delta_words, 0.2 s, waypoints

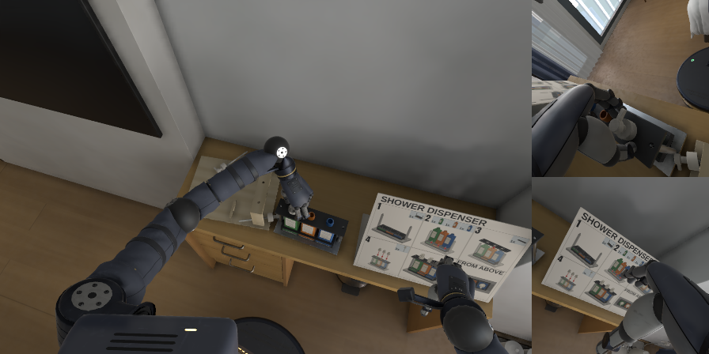R 335 852 144, 0 100 0, 42 0 91, 96, tips 15 -12 123, 21 106 124, 4 106 125, -13 107 122, -28 104 102. L 29 1012 414, 0 100 -1, -56 0 83, 46, tips 15 -16 124, 24 -77 126, 6 -78 125, -10 -40 66, -21 -39 59. Base. Camera 1995, -5 89 46, 100 6 0

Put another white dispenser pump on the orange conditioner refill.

R right 0 L left 1 up 36 tipaway 0 open 9t499505500i500495500m500495500r500500499l499500500 B500500500
